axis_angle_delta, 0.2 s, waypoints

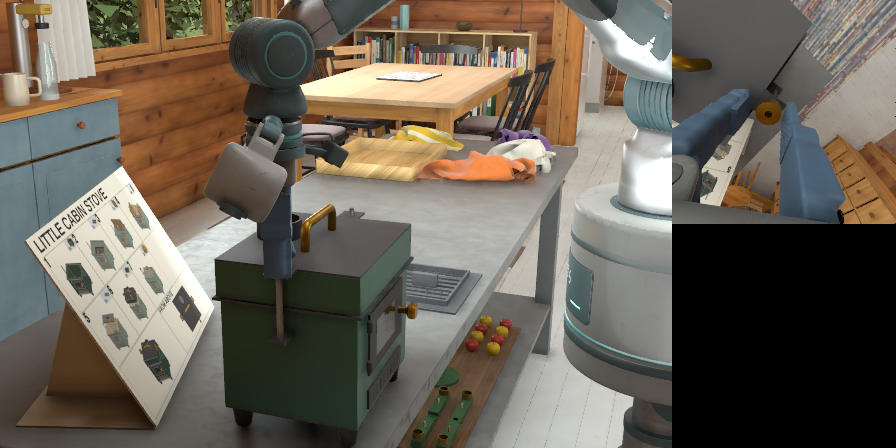R 600 359 255, -1 0 -100, -7 100 0, 41. Base. Camera 479 1291 590, 5 -96 -29, -100 -5 0

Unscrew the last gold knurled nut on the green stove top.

position: 0.9 -0.3 0.0; rotation: 0.00 -0.01 -1.00 30.5
base: 0.0 0.0 0.0
